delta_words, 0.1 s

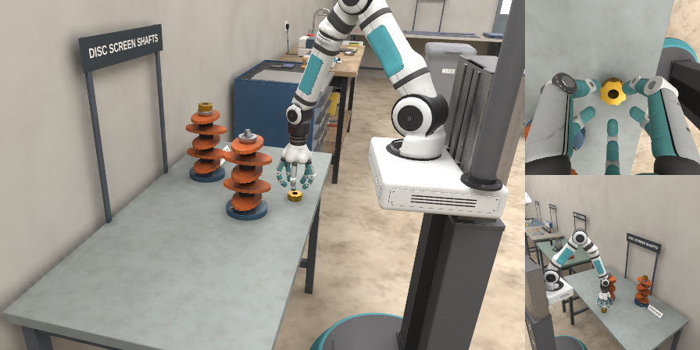R 130 641 1369, 0 100 0, 40 0 -92, 59, tips 0 -41 146, 34 -11 145, 21 29 145, -21 29 145, -34 -11 146. Base. Camera 703, 1 41 91, 100 -2 0

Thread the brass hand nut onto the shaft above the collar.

R left 1 up 1 tipaway 0 open 8t500499501i505498502m504505502r496505502l495498502 B500500500
